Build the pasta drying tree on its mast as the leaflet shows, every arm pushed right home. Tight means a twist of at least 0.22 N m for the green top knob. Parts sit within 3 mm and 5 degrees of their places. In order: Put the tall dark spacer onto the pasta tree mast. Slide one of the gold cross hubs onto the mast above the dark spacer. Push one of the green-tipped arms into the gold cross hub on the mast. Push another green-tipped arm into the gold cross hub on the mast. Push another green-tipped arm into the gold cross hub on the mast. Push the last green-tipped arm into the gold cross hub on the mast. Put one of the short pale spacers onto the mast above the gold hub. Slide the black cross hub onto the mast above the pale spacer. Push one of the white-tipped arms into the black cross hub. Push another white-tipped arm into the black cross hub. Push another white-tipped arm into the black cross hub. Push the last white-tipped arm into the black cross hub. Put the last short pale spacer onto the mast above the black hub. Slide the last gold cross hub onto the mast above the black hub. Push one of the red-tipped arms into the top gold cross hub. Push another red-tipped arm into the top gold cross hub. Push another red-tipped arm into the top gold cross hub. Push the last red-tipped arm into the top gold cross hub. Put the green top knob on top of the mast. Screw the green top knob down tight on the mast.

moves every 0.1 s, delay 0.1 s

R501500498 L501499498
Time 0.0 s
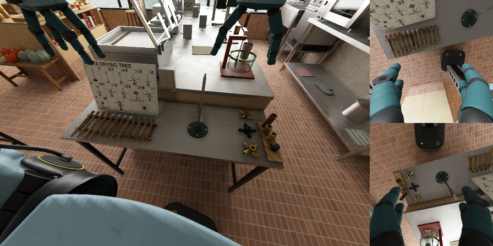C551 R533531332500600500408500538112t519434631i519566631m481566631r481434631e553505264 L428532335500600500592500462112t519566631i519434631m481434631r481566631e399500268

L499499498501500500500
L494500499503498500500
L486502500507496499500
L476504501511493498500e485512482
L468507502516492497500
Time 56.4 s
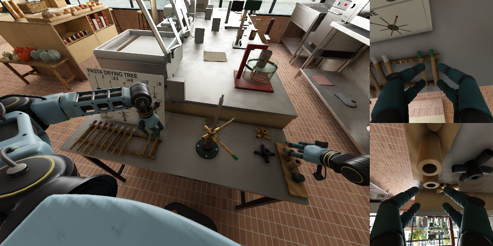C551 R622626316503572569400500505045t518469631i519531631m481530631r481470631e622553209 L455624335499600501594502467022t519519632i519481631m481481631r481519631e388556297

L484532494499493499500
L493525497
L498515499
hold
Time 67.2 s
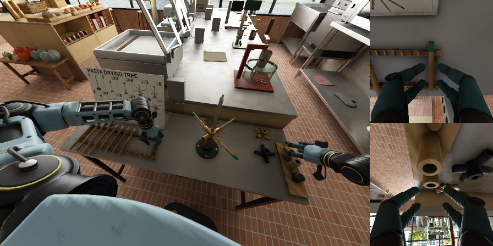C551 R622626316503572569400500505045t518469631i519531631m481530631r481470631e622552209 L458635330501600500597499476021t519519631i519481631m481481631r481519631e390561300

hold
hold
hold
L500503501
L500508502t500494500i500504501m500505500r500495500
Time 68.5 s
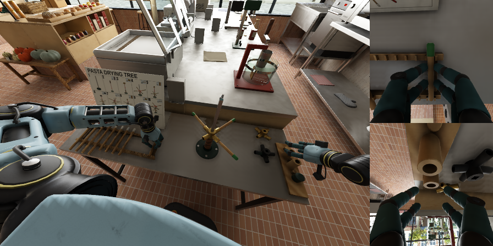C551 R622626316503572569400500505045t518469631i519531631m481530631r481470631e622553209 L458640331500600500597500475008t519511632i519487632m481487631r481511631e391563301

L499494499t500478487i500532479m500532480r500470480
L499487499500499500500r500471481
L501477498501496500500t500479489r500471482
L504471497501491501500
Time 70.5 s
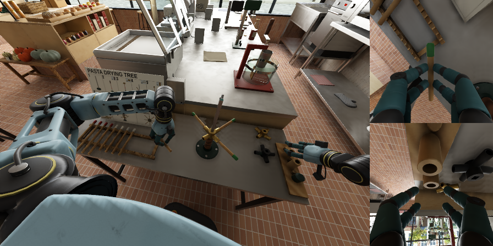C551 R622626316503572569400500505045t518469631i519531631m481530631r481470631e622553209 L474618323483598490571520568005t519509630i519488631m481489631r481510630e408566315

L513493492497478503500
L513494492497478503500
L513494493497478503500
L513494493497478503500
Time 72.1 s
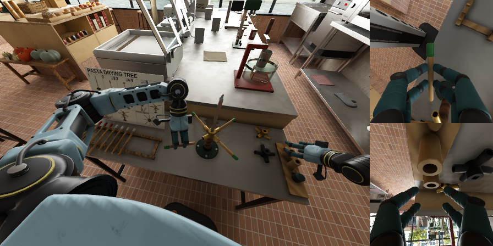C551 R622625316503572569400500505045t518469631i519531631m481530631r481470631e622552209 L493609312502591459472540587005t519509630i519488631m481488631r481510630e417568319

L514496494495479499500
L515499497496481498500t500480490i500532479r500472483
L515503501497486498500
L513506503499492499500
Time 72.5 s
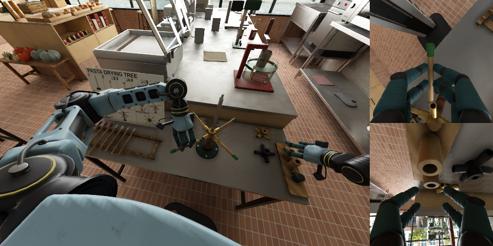C551 R622625316503572569400500505045t518469631i519531631m481530631r481470631e622552209 L499608310514589457452544576005t519509631i519488631m481489631r481510630e417569319

L508505503
hold
hold
L499500499
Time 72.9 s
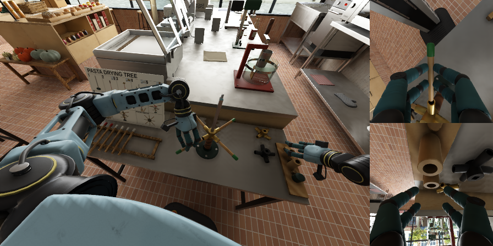C551 R622625316503572569400500505045t518469631i519531631m481530631r481470631e622552209 L502610311516589457448545573005t519509631i519488631m481489631r481510630e418569319

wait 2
L499500500500500499500
L499500500501500498500
L501500501
L503500502
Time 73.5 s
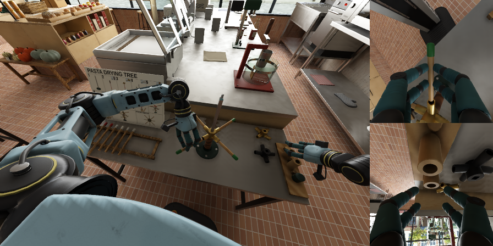C551 R622625316503572569400500505045t518469631i519531631m481530631r481470631e622552209 L502610312517589457449545573005t519509631i519488631m481489631r481510630e418569319

L505500503
L505500503
L505501503
L504501503500499500500
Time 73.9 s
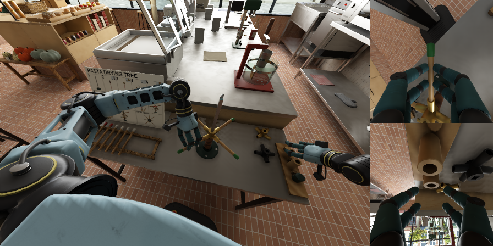C551 R622625316503572569400500505045t518469631i519531631m481530631r481470631e622552209 L504610313518589458449545573005t519509631i519488631m481489631r481510630e420570320

L505501503
L505500503
L505500504
L505501503
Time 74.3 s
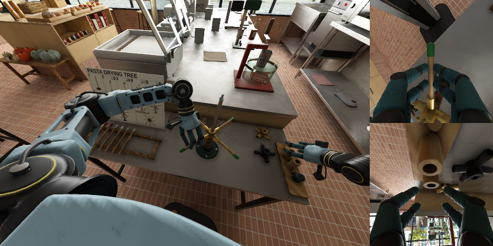C551 R622625316503572569400500505045t518469631i519531631m481530631r481470631e622552209 L506611314518589458449545573005t519509631i519488631m481489631r481510630e422570321

L505501503
L505501503
L504500503
L504500503
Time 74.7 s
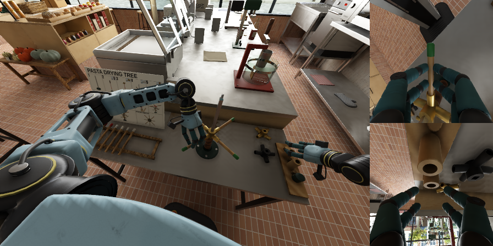C551 R622625316503572569400500505045t518469631i519531631m481530631r481470631e622552209 L508611316518589458449545573005t519509631i519488631m481489631r481510630e424570321

L505500503
L505501503
L505501503
L499500499
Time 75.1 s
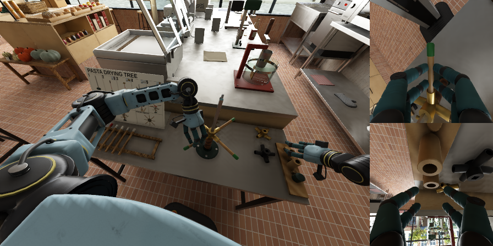C551 R622625316503572569400500505045t518469631i519531631m481530631r481470631e622552209 L510611317518589457449545573005t519509631i519488631m481489631r481510630e426570322

hold
hold
hold
hold
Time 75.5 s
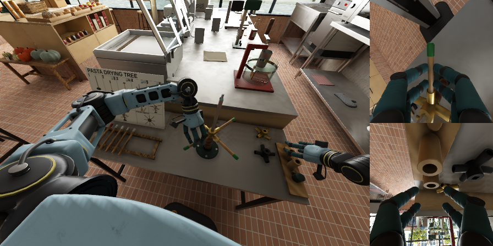C551 R622626316503572569400500505045t518469631i519531631m481530631r481470631e622552209 L509611316518589458449545573005t519509631i519488631m481489631r481510630e425570322

hold
R499505499 Lt500488495i500521489m500520490r500482491
R499510499t500505500i500495500m500495500r500505500 L500500499500501500500t500498499i500504499m500504499r500497499
R499514499 Lt500502500i500498500m500498500r500502500
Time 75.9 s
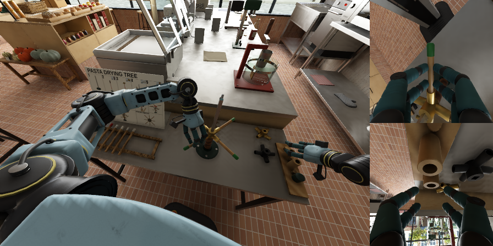C551 R622626316503572569400500505045t518469631i519531631m481530631r481470631e622553209 L509611316518589458449545573006t519510631i519488631m481488631r481510630e425570322

R499514499t500505500i500495500r500505500 Lt500504500i500496500m500496500r500503500
R499510499t500505500i500495500m500495500r500505500 Lt500507500i500494500m500493500r500506500
R499505499t500506500i500495500m500496500r500505500 L499499500t500507500i500494500m500493500r500507500
Rt500505500i500495500m500496500r500505500 L496494501i500497500m500497500r500505500
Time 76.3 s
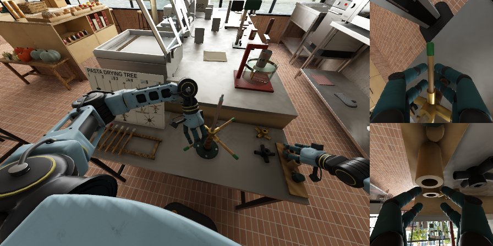C551 R622631316503572569400500505033t518476631i519525631m481525631r481476631e622554211 L509611316517589457449545573016t519516631i519483631m481483631r481515631e425570322

Rt500506500i500495500m500496500r500505500 L493488502t500502500
Rt500501500i500501500m500496500r500505500 L485483500501505500500
Rm500496500r500505500 L478481497502510501500
Rt500499499m500496500r500505500 L471487497503516501500i500501500
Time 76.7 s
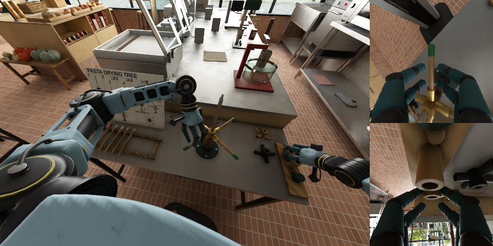C551 R622631316503572569400500505028t518479632i519524631m481520631r481482631e622554211 L506607317516589458451545575022t519519631i519481631m481481631r481519631e423568321

Ri500499500m500496500r500505500 L466496499504520501500
Ri500499500m500496500r500505500 L464503503504522501500
Rm500496500r500505500 L463506505504523501500
Rm500496500r500505500 L463507506504523501500
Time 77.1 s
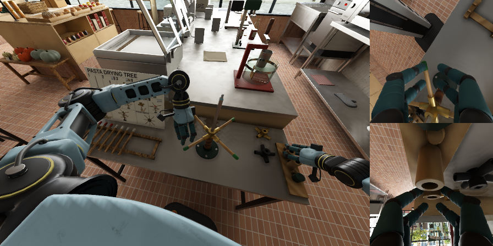C551 R622631316503572569400500505030t518478631i519524631m481516631r481487631e622554211 L495606317506591459470540586021t519519631i519482631m481481631r481519631e417566320

Rm500496500r500505500 L462508506505524501500
Rm500501500r500505500 L462508506505524501500
Rr500505500 L462508507505523500500
Rt500504499i500493498m500495498r500505498 L462507507504523500500
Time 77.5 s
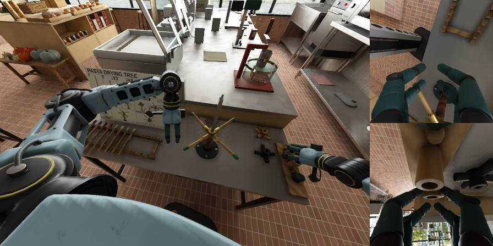C551 R622631316503572569400500505030t518478631i519524631m481513631r481493631e622554211 L482608320495593465496535593021t519519631i519482631m481481631r481519631e410565317

Rt500510497i500484495m500485494r500512493 L462507507504523500500
Rt500515495i500476491m500477489r500519488 L462507506504523499500
R499498499t500515495i500476491m500480490r500518489 L463507506504523499500
R499493499i500476490m500480490 L463507506504523498500
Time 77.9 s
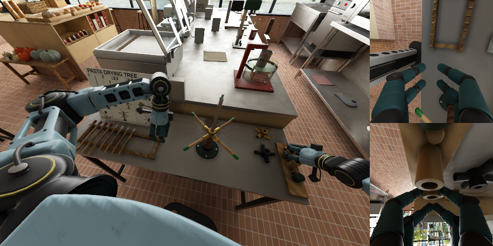C551 R622631316503572569400500505024t518480630i519521631m481508629r481497629e622554211 L468611323488595472522530593021t519519631i519482631m481481631r481519631e402563311

R499485500t500515494 L462507506504523498500
R498472500500499500500 L462507506504523498500
R496459500t500515495 L462507506504523498500
R491447500500497500500 L462507507504523497500
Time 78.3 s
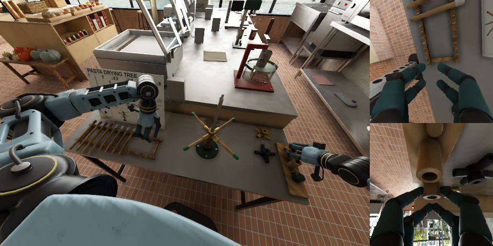C551 R622625316503572569400500504024t518481630i519521631m481508629r481497629e622552208 L455614325484597480548525584021t519519631i519482631m481481631r481519631e393559304

R485441501500494500500 L462507507504523497500
R481437502500493500500 L462507506503522497500
R480436502500492500500 L462507506503522497500
R480436502500492500500 L462507506502523497500
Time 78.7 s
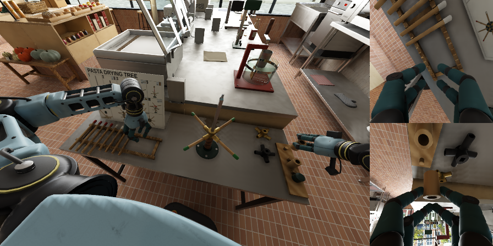C551 R617604317499572569400500499024t518481630i519521631m481508629r481497629e621550203 L442617328484598489570520568021t519519631i519482631m481481631r481519631e385554294

R480436502500492500500 L462507506502523496500
R479436502500492500500 L462506507502523496500
R477436503500492500500e500484508 L462506507502523496500
R473438503500492500500e500481511 L462507507502523496500
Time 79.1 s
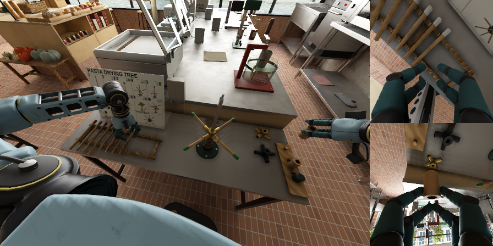C551 R610582318493572569401500489024t518481630i519521631m481508629r481497629e621546204 L429619331486599495587514546021t519519631i519482631m481481631r481519631e380548283

R468440504500492500500e499478515 L462507506501523496500e492488474
R462445504500492501500 L461507506501522496500
R456450505500492501500 L462507507501522495500
R450457505500491500500 L462507507500523495500
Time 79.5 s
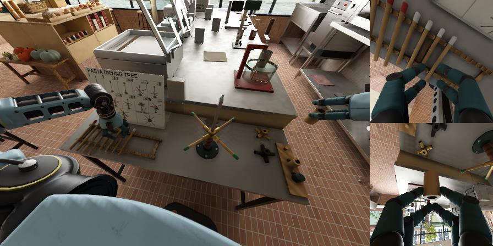C551 R598562319486572568402500480024t518481630i519521631m481508629r481497629e621539210 L416622334491600499597509521021t519519631i519482631m481481631r481519631e378544274

R446463506500491500500 L462507507500523496500
R442471507500491500500 L461507507500523496500
R439477507501492501500e490475528 L462510506500522496500
R436483507501492501500e488474528 L468518505499519496500
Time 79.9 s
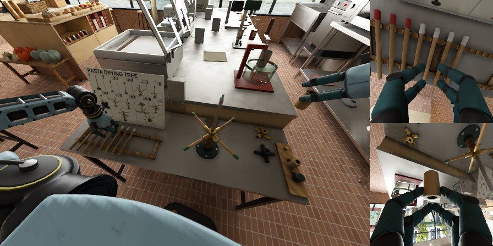C551 R579549322480572566405500470024t518481630i519521631m481508629r481497629e619531220 L402625337497600500600503493021t519519631i519482631m481481631r481519631e377541271

R435486506501492500500 L475527504499516497500
R436488506500492500500 L485528502500510499500
R436489507500493501500 L493523501
R436489507500493501500e477477534 L498513499
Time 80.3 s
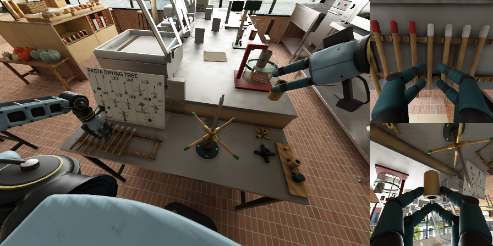C551 R556545325474572564408501462024t518481630i519521631m481508629r481497629e613522231 L394634339501600499597499476021t519519631i519482631m481481631r481519631e378543273

R436489506501492501500e474477533
R440490505501492501500e472479531
R446493505501493501500
R463501504 L501499499
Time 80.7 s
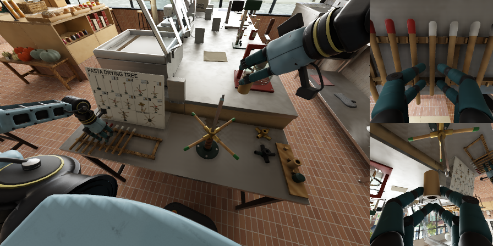C551 R534541328468572561411500454024t518481630i519521631m481508629r481497629e604514242 L394636339500600500597500475021t519519631i519482631m481481631r481519631e378544274

R479508502
R493508499
R499504498
hold
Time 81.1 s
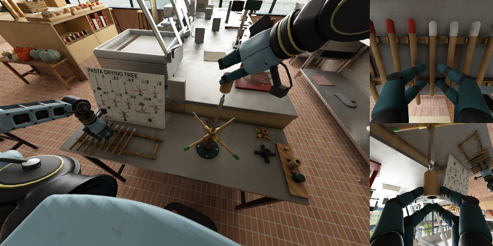C551 R526543329466572561413500451024t518481630i519521631m481508629r481497629e602514245 L394636339500600500597500475021t519519631i519482631m481481631r481519631e378543274

R501499498500499500500
R500499499
hold
hold
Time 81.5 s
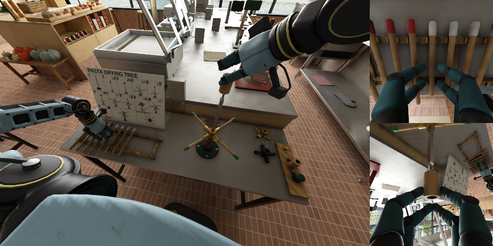C551 R526543329466572560413500451024t518481630i519521631m481508629r481497629e602514245 L394636339500600500597500476021t519519631i519482631m481481631r481519631e378544274

hold
hold
R502500498 L501499499
R503500498 L502498499
hold
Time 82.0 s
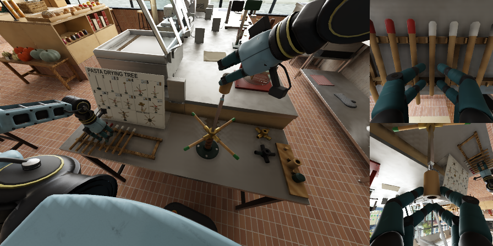C551 R526543329466572560413500451024t518481630i519521631m481508629r481497629e602514245 L394636339500600500597500476021t519519631i519482631m481481631r481519631e378544274

hold
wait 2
R501503499499500501500
R501507499498500501500
R501512499498500501500
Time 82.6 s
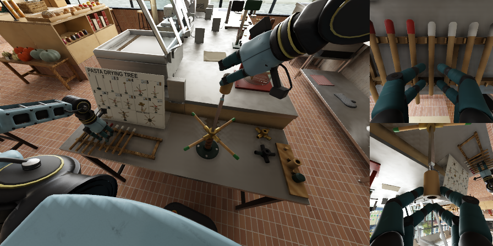C551 R527544329465572560413499451024t518481630i519521631m481508629r481497629e602515245 L394636339500600500597500476021t519519631i519482631m481481631r481519631e378543274

R501516499498500501500
R501520499
R501524498e502504501
R501534498
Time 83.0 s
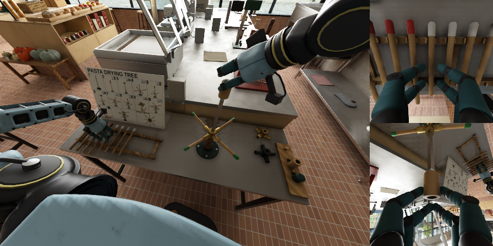C551 R527550329465573558413497451024t518481630i519521631m481508629r481497629e603517246 L394636339500600500597500476021t519519631i519482631m481481631r481519631e378543274

R501544498
R500553498
R500557499e503514509
R500559498e501515511
